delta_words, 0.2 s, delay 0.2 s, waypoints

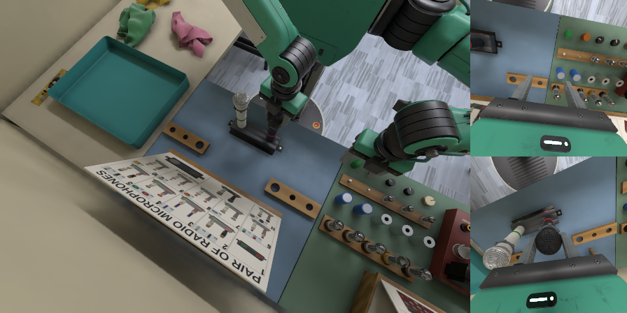R 100 545 315, 0 100 0, 75 0 -66, 51. L 299 533 159, 0 100 0, 84 0 -54, 67. Base. Camera 745, -4 94 33, 100 4 0

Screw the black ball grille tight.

R up 2 cw 50 close 10 L right 0 cw 1 B500500500
